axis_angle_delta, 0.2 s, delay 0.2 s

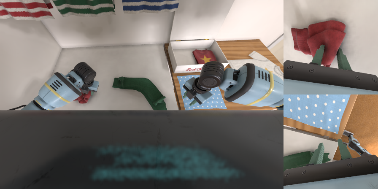R 379 -243 214, 0 0 -100, -84 -54 -1, 40. L 464 329 141, 3 34 -94, -8 -94 -35, 35. Base. Head 0 62. Camera 136 0 728, 47 0 -88, 0 -100 0

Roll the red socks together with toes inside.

right position: 0.0 0.0 0.0
left position: 0.0 0.1 -0.1; gripper: 2.6
base: 0.0 0.0 0.0
